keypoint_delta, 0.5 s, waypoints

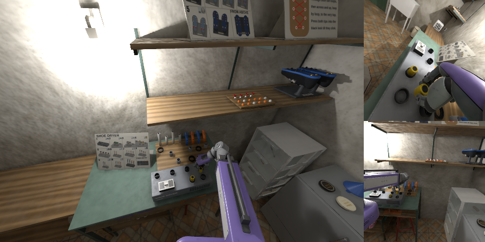R 130 777 475, -1 100 1, -100 -1 -2, 20, tips 15 28 122, 23 62 123, 7 64 123, -8 29 64, -18 31 57. Base. Camera 922, 0 60 80, 100 0 0

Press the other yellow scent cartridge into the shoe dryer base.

R520512473488500503520500493t503520493i498491498m500490496r500500500l501500501 B500500500
